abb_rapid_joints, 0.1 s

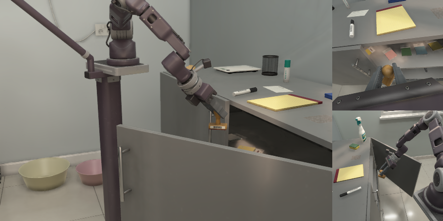R joints 32 68 45 106 16 18 -108, 509 128 847, 9 71 -70, 99 -13 0, 30. Camera 1317 -717 1168, -77 59 -26, 61 79 -1
MoveAbsJ [32.4,67.7,45.1,106.0,15.6,17.7,-107.7], vmax, fine, tool0;
g_MoveTo 29.9;

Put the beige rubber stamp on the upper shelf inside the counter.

MoveAbsJ [30.6,76.8,43.0,100.6,12.1,15.2,-109.6], vmax, fine, tool0;
g_MoveTo 0.1;
